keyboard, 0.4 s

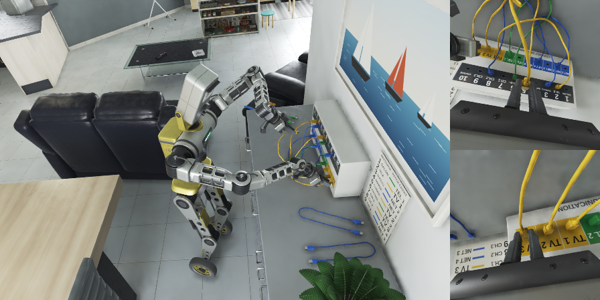R 391 1104 928, 73 68 0, -1 0 100, 15. L 250 936 1137, 70 71 1, -2 0 100, 15. Base. Camera 2114, -7 67 74, 99 10 0

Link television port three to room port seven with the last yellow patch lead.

R> d16 w1 x15 L> a4 r2 x15
